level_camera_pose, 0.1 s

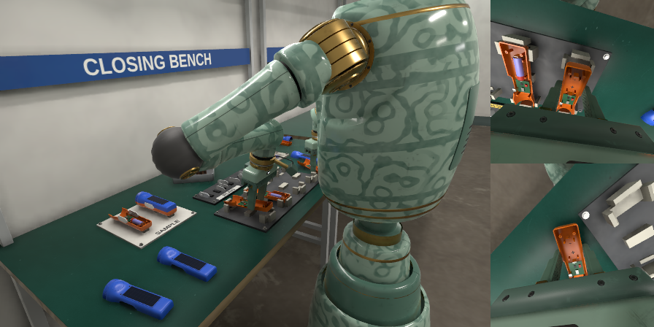R 262 434 1076, -3 100 6, -88 0 -48, 38. L 9 400 756, -16 98 12, -58 1 -82, 38. Base. Camera 452, -2 35 94, 100 5 0
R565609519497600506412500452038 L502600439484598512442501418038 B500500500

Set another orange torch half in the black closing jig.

R565609519497600506412500452028 L502601439482597513442500418028
